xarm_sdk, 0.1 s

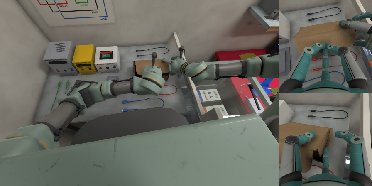R 536 -265 111, 79 21 -57, -15 -84 -51, 59, tips 0 -38 147, 33 19 146, -32 19 147. L 469 -145 145, 73 -23 -64, 5 -92 38, 0, tips 0 6 147, 6 -4 148, -7 -4 147. Base. Head -10 62. Camera 87 -13 649, 45 -8 -89, -17 -99 0
right.set_servo_cartesian([536.4, -264.9, 111.0, -138.1, -39.6, -39.8])
right.set_gripper_position(355)
right.move_thumb(0.0, -37.9, 146.6)
right.move_index(32.6, 19.1, 146.4)
right.move_middle(-31.9, 19.3, 146.9)
left.set_servo_cartesian([469.4, -145.3, 144.6, 149.2, -41.6, 24.7])
left.set_gripper_position(0)
left.move_thumb(0.0, 6.4, 147.3)
left.move_index(5.9, -4.1, 147.9)
left.move_middle(-7.4, -4.1, 146.8)
base.move(0.0, 0.0, 0.0)
head.move(-9.6, 62.4)

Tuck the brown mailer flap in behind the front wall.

right.set_servo_cartesian([532.9, -263.5, 106.2, -137.9, -39.6, -40.3])
right.set_gripper_position(400)
right.move_thumb(0.0, -36.0, 145.8)
right.move_index(32.4, 18.9, 146.6)
right.move_middle(-43.3, 25.4, 147.7)
left.set_servo_cartesian([476.1, -144.9, 128.6, 149.1, -41.5, 24.3])
left.move_thumb(0.0, 1.1, 144.8)
left.move_index(-1.4, 0.7, 143.5)
left.move_middle(-2.8, -1.3, 143.7)
base.move(0.1, 0.0, 0.0)
